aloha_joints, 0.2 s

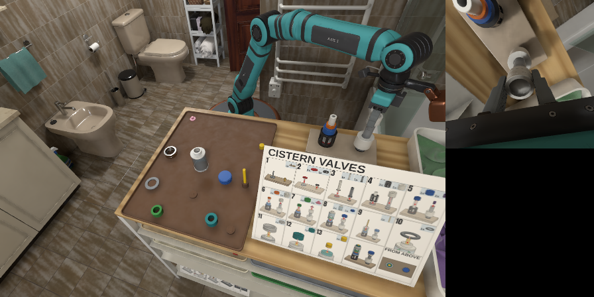R joints -24 20 65 0 95 -16, 787 322 168, 0 0 -100, -64 77 0, 39. Base. Camera 1304 -191 737, -67 2 -74, 15 98 -11
[-0.419, 0.352, 1.130, -0.002, 1.654, -0.273, 0.36, 0.000, 0.000, 0.000]

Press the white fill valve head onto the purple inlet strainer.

[-0.418, 0.352, 1.131, -0.002, 1.652, -0.274, 0.25, 0.000, 0.000, 0.000]
